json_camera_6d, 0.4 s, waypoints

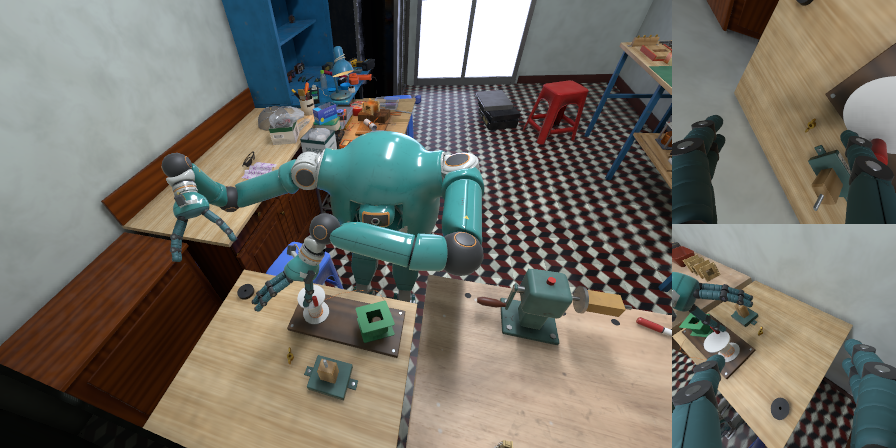R -349 58 812, 37 92 -10, -92 34 -19, 126, tips 0 -75 146, 12 74 147, -12 74 147. L -134 203 790, -46 82 35, 75 15 64, 126, tips 0 73 146, 12 -74 147, -12 -74 147. Base. Camera 830, -12 -72 -68
{"right": {"position": [-0.349, 0.058, 0.812], "rotation": [0.141, -0.166, -0.976, -0.920, 0.343, -0.192], "gripper": 0.126, "thumb": [0.000, -0.075, 0.146], "index": [0.012, 0.074, 0.147], "middle": [-0.012, 0.074, 0.147]}, "left": {"position": [-0.134, 0.203, 0.790], "rotation": [-0.471, -0.557, 0.685, 0.751, 0.154, 0.642], "gripper": 0.126, "thumb": [0.000, 0.073, 0.146], "index": [0.012, -0.074, 0.147], "middle": [-0.012, -0.074, 0.147]}, "base": [0.000, 0.000, 0.000]}

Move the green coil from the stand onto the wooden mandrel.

{"right": {"position": [-0.349, 0.059, 0.811], "rotation": [0.142, -0.166, -0.976, -0.920, 0.343, -0.192], "gripper": 0.126, "thumb": [0.000, -0.075, 0.146], "index": [0.012, 0.074, 0.147], "middle": [-0.012, 0.074, 0.147]}, "left": {"position": [-0.124, 0.203, 0.789], "rotation": [-0.466, -0.556, 0.689, 0.754, 0.158, 0.637], "gripper": 0.126, "thumb": [0.000, 0.073, 0.146], "index": [0.012, -0.074, 0.147], "middle": [-0.012, -0.074, 0.147]}, "base": [0.000, 0.000, 0.000]}
